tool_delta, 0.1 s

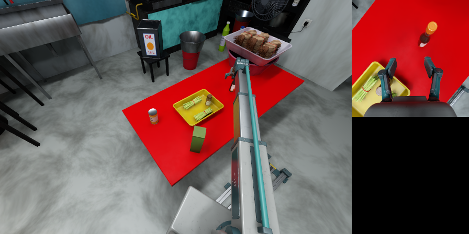R 424 716 892, 11 85 51, 97 0 -22, 67. Base. Camera 926, 0 81 59, 100 0 0

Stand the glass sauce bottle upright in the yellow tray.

R542547505498501504500 B500500500
